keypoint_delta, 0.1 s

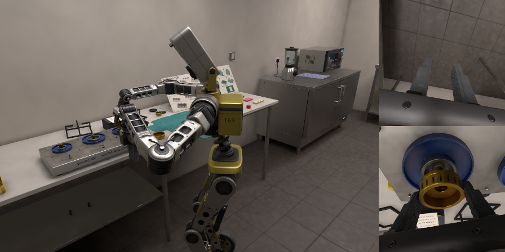R -448 580 1525, -32 91 26, -63 0 -78, 63. L -254 540 988, 0 100 0, 65 0 -76, 30. Base. Camera 702, -1 37 93, 100 3 0

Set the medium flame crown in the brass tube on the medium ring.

R500510500494500492506500508 L500500500 B500500500
